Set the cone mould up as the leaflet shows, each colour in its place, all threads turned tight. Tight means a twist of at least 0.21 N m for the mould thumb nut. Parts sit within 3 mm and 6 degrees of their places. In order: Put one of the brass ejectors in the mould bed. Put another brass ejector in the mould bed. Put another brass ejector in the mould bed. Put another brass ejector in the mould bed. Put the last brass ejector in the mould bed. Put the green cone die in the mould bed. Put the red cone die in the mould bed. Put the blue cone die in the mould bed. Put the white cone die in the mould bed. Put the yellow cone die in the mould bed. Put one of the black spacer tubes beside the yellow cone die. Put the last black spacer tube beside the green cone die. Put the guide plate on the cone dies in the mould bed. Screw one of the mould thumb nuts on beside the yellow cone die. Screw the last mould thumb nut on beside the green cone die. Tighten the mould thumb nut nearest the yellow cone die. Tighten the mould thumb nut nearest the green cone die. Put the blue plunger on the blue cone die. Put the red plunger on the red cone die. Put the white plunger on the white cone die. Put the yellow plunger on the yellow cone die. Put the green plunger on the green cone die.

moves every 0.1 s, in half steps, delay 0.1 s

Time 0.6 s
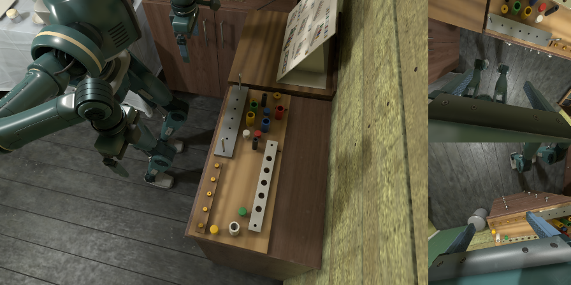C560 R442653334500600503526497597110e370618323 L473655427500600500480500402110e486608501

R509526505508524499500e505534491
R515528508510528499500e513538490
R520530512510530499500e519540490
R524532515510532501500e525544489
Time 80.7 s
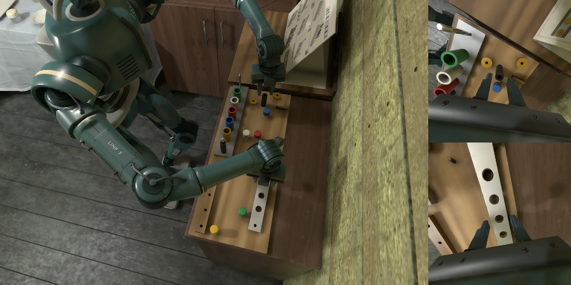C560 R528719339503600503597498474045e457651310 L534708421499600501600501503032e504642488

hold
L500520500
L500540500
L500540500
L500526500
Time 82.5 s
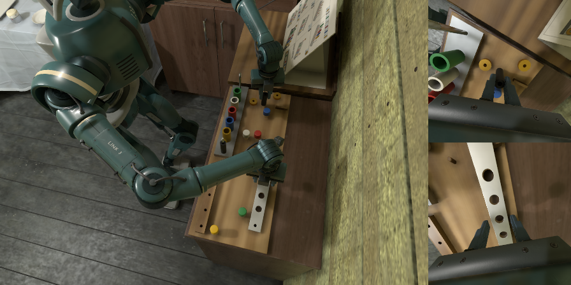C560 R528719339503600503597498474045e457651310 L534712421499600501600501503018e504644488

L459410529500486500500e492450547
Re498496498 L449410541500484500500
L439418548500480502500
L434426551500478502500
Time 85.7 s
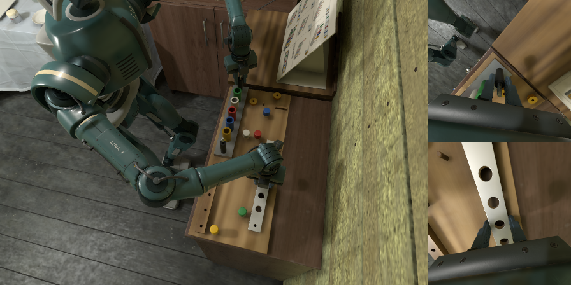C560 R528723339502600503596499474038e458653311 L512711438500600501596500528029e496642510

R493430523
R485422542 L500494500
R476424565498498500500 L500474500
R468432581 L500450500
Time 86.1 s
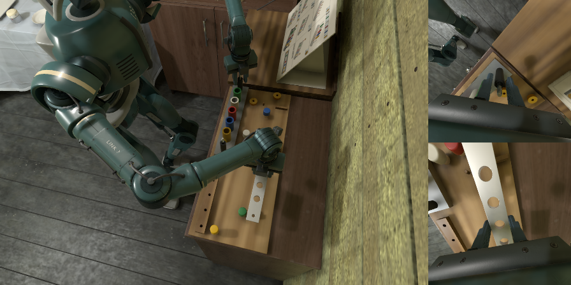C560 R526710345503600503596498474038e458648309 L512710438499600501596500528029e496642510

R463442593498498502500 L500432500
R462452597 L502426504500500500513
R462460601 L513432521
R462466603500498502500 L527444543
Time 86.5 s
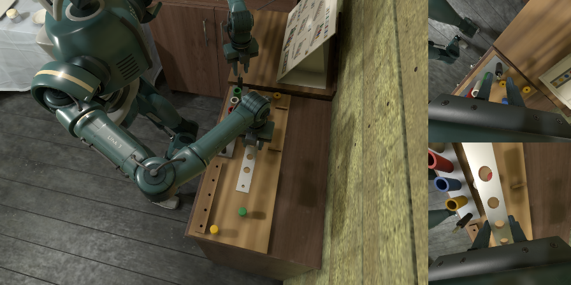C560 R518699365502600502597499475038e461643312 L512696439500600501596500528034e496637511

R460470604e519496526 L545456567e473476544
R460476604498498502500e535490552 L554468582e465480545
R460482604e538486560 L557478588
R462488601498498502500 L557486584
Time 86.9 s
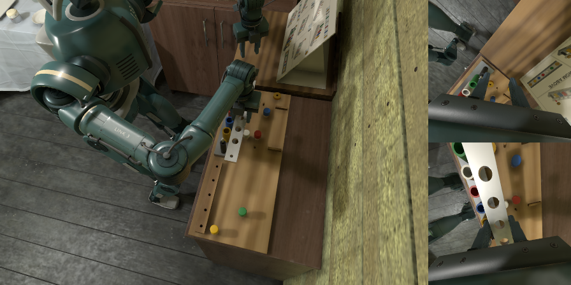C560 R508693390501600501597500476038e470640325 L524687456499600500596501528042e489632522

R468496583 L545492567
R475504561 L532496544
R486516534500500500500 L515500522
R496524513 L505500507
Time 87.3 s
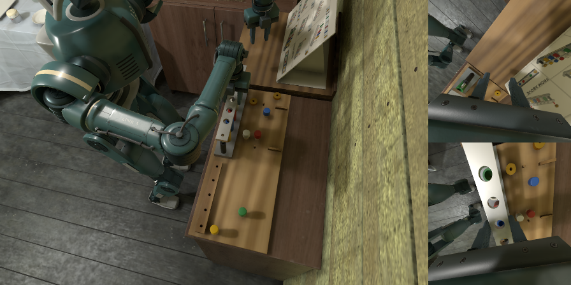C560 R503693403500600500597500476038e474641332 L531686466499600500596501528042e486632525

R500516500
R502504498
hold
hold
R500504500
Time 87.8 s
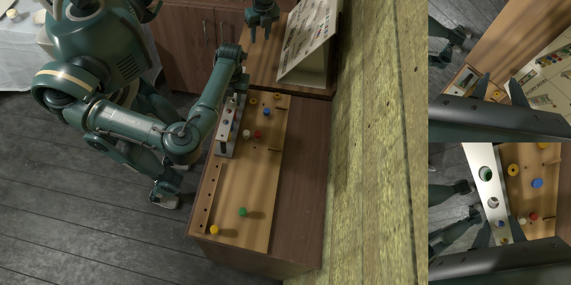C560 R503696404500600500597500476038e474642334 L531686466499600501596500528042e486632526

R502510500498500502500
R502516500
R500518500
R498518500
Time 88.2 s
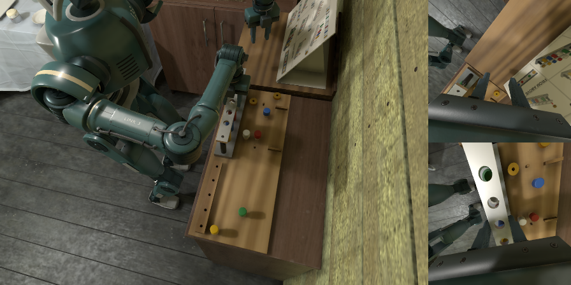C560 R503698404499600499597501476038e474643334 L531686466499600501596500528042e486632526

R500514500
R500506500
hold
hold
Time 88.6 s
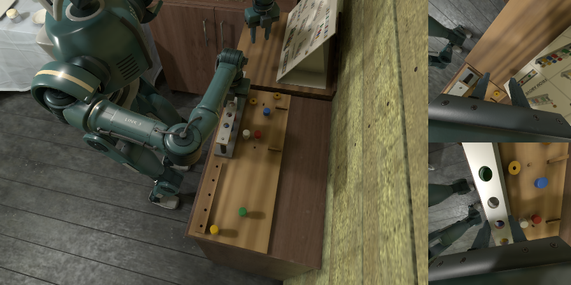C560 R503702404499600500597501476038e474645334 L531686466499600501596500528042e486632526

hold
R500512500
R500526500
R500524500
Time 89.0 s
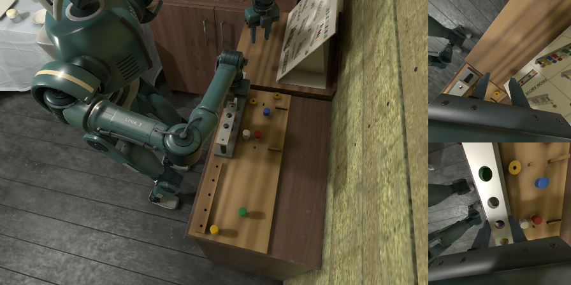C560 R503704404499600500597501477038e474646334 L531686466499600501596500528042e486632526

R500518500500500498500
hold
R500520500500500502510
R500520500500500502509
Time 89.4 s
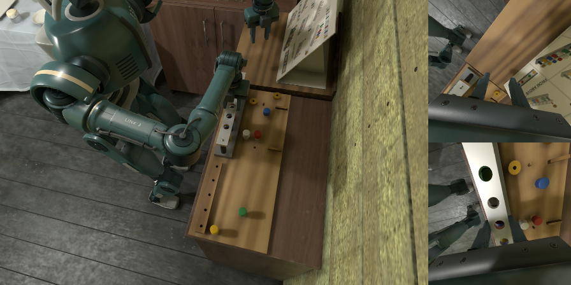C560 R503704404501600499597499477038e474646334 L531686466500600501596500528042e486632526

hold
hold
R498494500
R500480500
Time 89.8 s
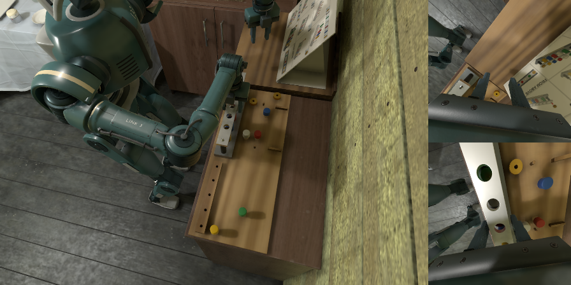C560 R503706404500600500597500477047e474647335 L531686466499600501596500528042e486632526

R502462500500498500495
R509452507500484500500
R514452514500470500500
R519456520500462500500
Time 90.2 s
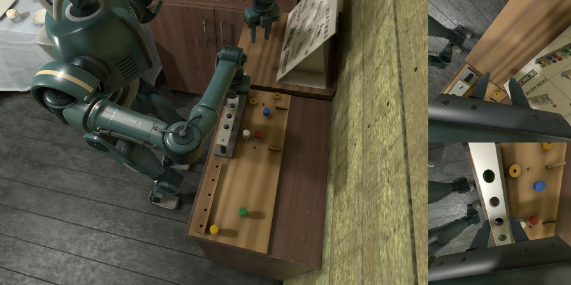C560 R505697405500600500599500487042e475642336 L531686466499600501596500528042e486632526

R521460520500460500500
R521464520500460500500
R521470520500460500500
R521476520500460500500
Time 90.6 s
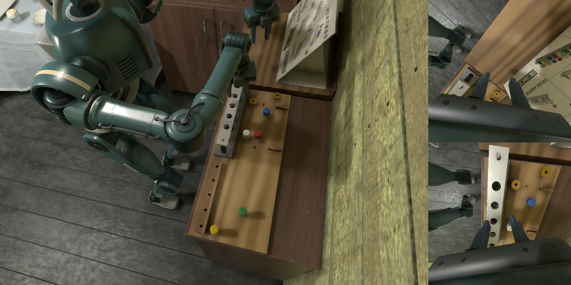C560 R509689409500600500599500517042e477638341 L531686466499600501596500528042e486632526

R518484518500462500500
R518490518500462500500
R521498520500460500500
R521506520500460500500
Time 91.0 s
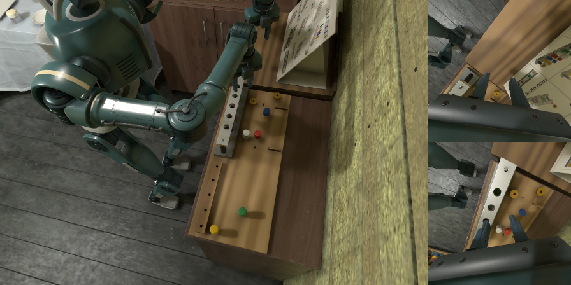C560 R513687413500600500591500541042e478636345 L531686466499600501596500528042e486632526

R521516520500460500500
R520526518502462500500
R520536518502462500500
R519546520500460500500
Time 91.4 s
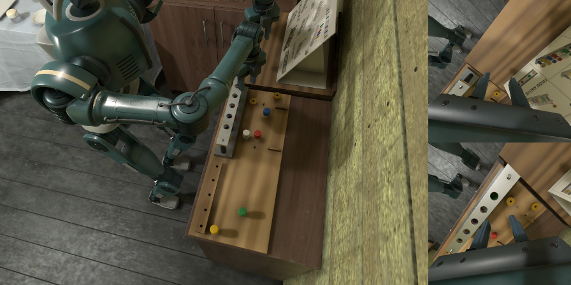C560 R518692417500600500573500568042e479638352 L531686466499600501596500528042e486632526

R519556520500460500500
R521568520500460500500
R520574518500462498500
R518578518500464498500
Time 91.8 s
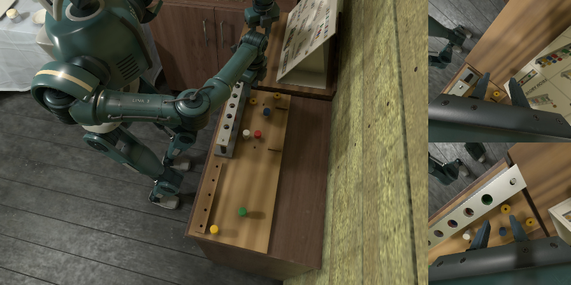C560 R521704421499600500553501585042e479642358 L531686466499600501596500528042e486632526

R516574516500466500500
R509556511502480500500
R504538503
R502518500
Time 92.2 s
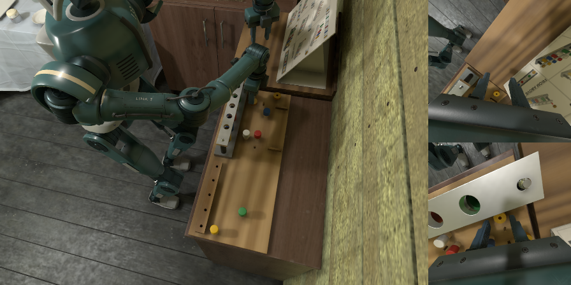C560 R524718424500600501536500593042e478650365 L531686466499600501596500528042e486632526

R500506500500500500500
hold
hold
R498478500
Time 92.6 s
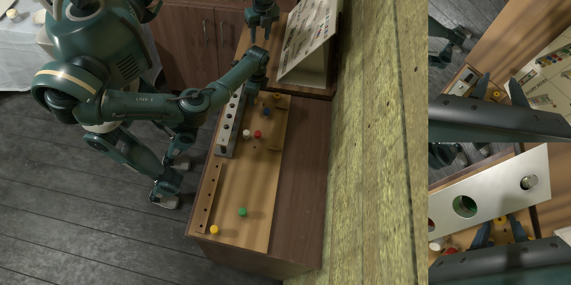C560 R524719424500600501536500593042e478651366 L531686466499600501596500528042e486632526

R498454498500500500494
R495438493
R488430487500498500500
R479428480500496500500
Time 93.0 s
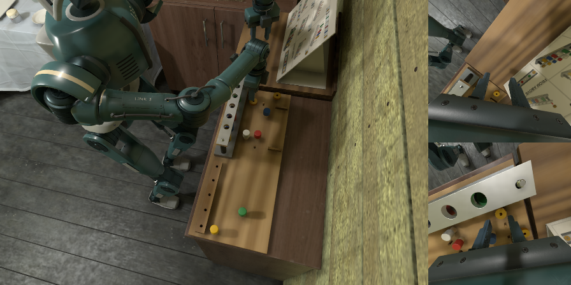C560 R523709423500600501536500593036e479647363 L531686466499600501596500528042e486632526

R470430471500494500500
R457444459500492500500
R447458450498490500500
R443476445498490502500
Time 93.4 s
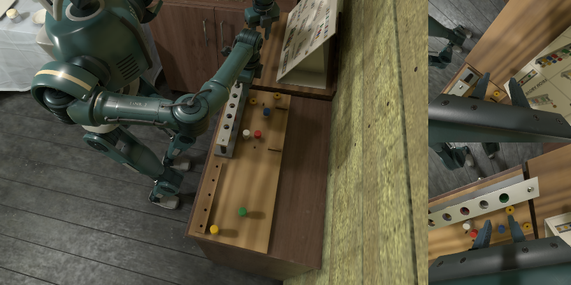C560 R516696416501600501531499595036e479639352 L531686466499600501596500528042e486632526

R443490445500490502500
R450504452500492502500
R461514464498494502500
R477524481498496502500
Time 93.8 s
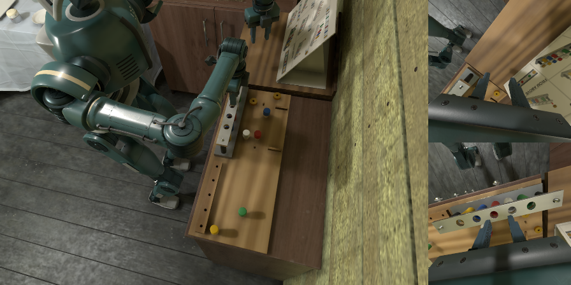C560 R504695404500600500524500597036e475638335 L531686466499600501596500528042e486632526

R493528493
R500526500
R502520502
R500518502
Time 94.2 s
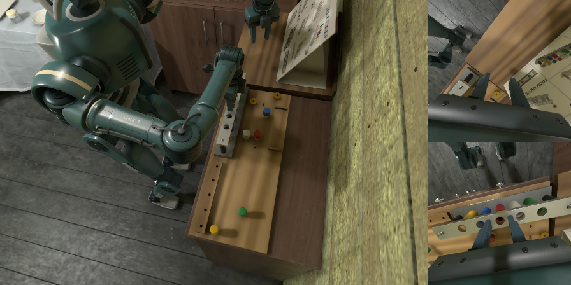C560 R503699403499600500524500597036e474641334 L531686466499600501596500528042e486632526

R500516500
R500514500
R500510500
R500506500
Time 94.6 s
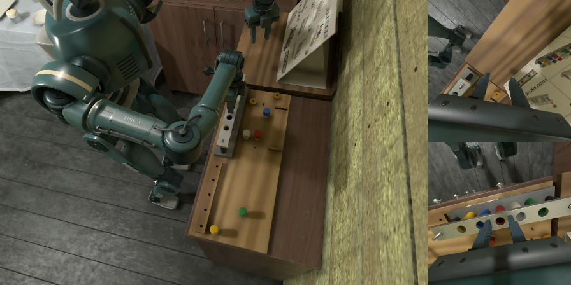C560 R503703404499600500524500597036e474642334 L531686466499600501596500528042e486632526

hold
hold
R502488502
R509474509500500500506
R532472528
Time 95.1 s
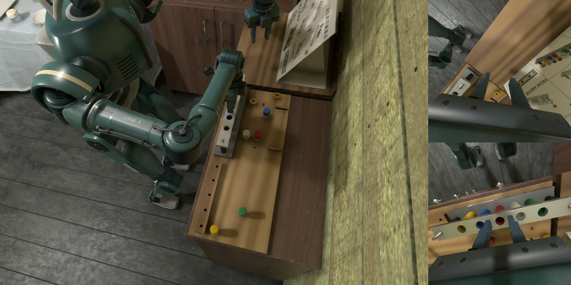C560 R503701404499600500524500597036e474642334 L531686466499600501596500528042e486632526

R551484550
R564504563
R566522564
R557544555
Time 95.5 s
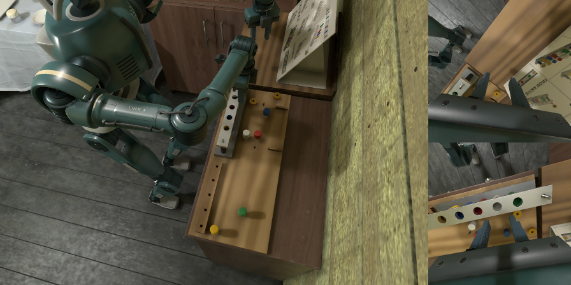C560 R516700416499600500524500597042e479641351 L531686466499600501596500528042e486632526

R546560543
R534570530
R523570519
R511556509
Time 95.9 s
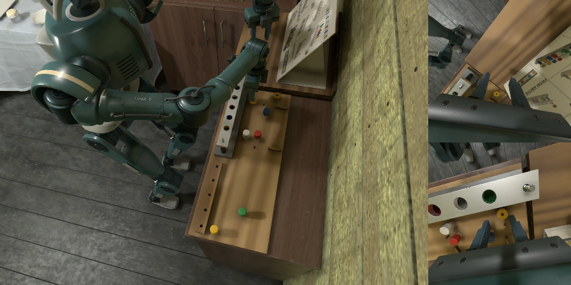C560 R523712423499600500524500597042e479646363 L531686466499600501596500528042e486632526

R502538504
R500518500
hold
hold
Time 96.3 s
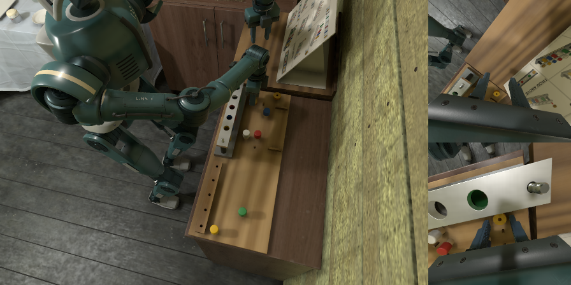C560 R524719424500600500524500597042e478650366 L531686466499600501596500528042e486632526

hold
R500516500
R500532500
R500532500
R502518500500498498500
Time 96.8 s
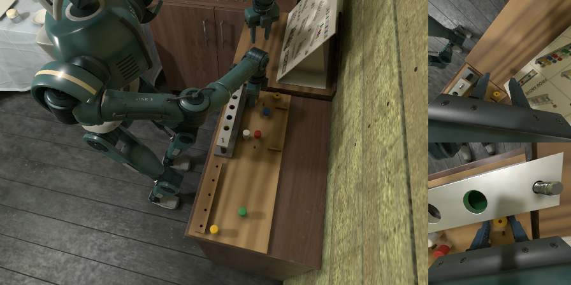C560 R524722424500600500524500597042e477652367 L531686466499600501596500528042e486632526

R500508500
R500502500500500500500
hold
R500500500500500500460
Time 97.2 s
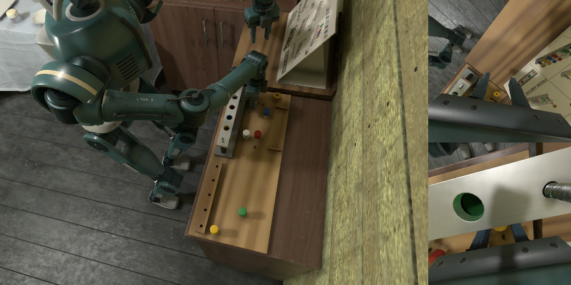C560 R524725424500600500523500597042e477653367 L531686466499600501596500528042e486632526

R500500500500500500460
R500500500500500500461
hold
R500496500
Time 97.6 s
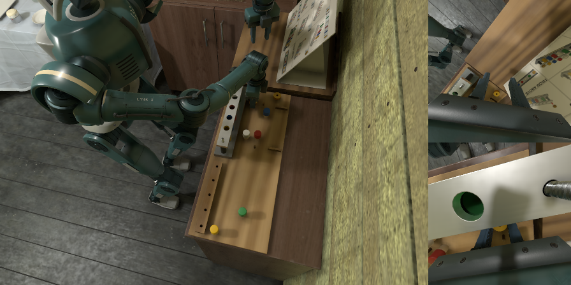C560 R524725424500600500523500597029e477653367 L531686466499600501596500528042e486632526

R500476500
R498452496500498500500
R492432485500496500500
R487418473500492500500
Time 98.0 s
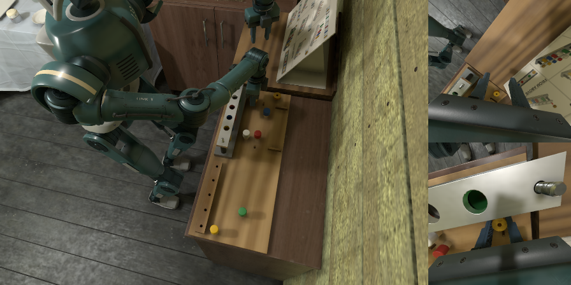C560 R524720423500600500522500597029e478651365 L531686466499600501596500528042e486632526

R479412458500486500500
R469416445500482502500e499466424
R461428428500476502500e491470410
R455440417500470502500
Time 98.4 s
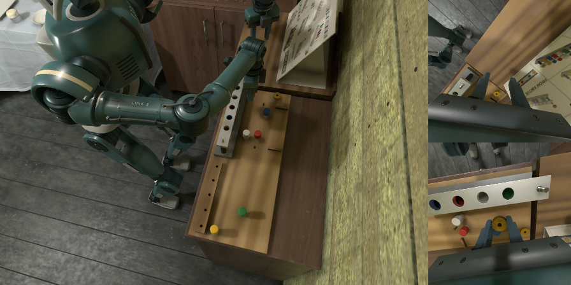C560 R520702415501600500513500599029e479642352 L531686466499600501596500528042e486632526

R450456409500468502500
R448466402498468500500
R445478400498466500500
R445486400498466502500
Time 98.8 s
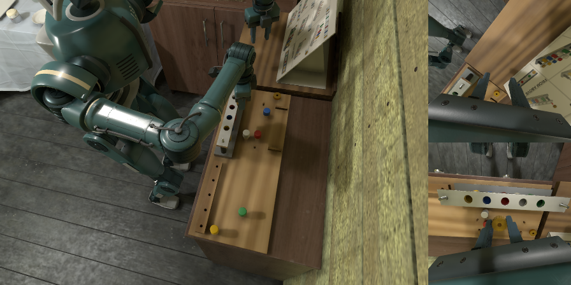C560 R508691394501600500488500599029e470636325 L531686466499600501596500528042e486632526

R448496404500466502500
R450504409500468502500
R461512426500474502500
R471518447498482502500
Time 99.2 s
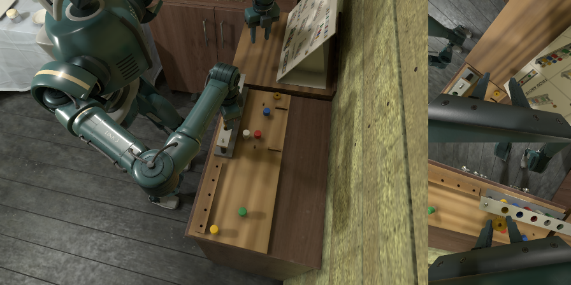C560 R499690376501600500467500594029e461636310 L531686466499600501596500528042e486632526

R484524472498490502500
R495526491
R500518498
hold
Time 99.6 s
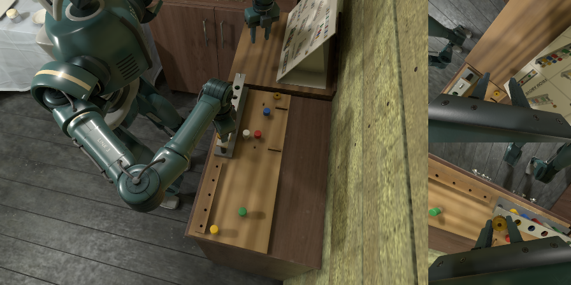C560 R495694369500600500459500591029e455638305 L531686466499600501596500528042e486632526

hold
hold
R502504502500500498500
R502508502
R500518502
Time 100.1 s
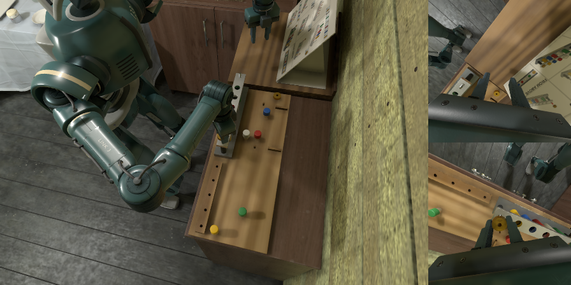C560 R495696369500600500459500591029e455639305 L531686466499600501596500528042e486632526

R500526500
R500526500
R500518500
R500508500
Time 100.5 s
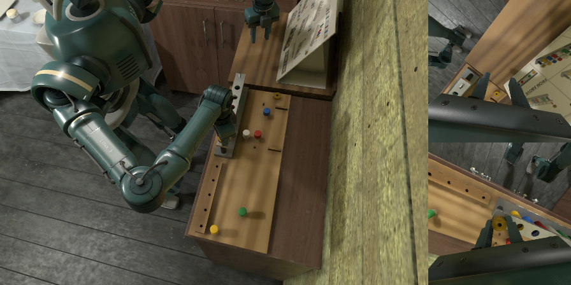C560 R495701369500600500459500591029e455641305 L531686466499600501596500528042e486632526

hold
hold
L511516476500496500500
L522532453500490500500
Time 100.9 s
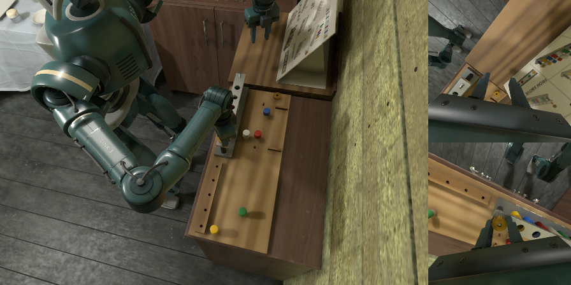C560 R495701369501600500459501591029e455641305 L532687465500600501596500529042e487632524

L532546432500486500500
L537552421500484500500
L538560413500482500500
L540562412500482500500
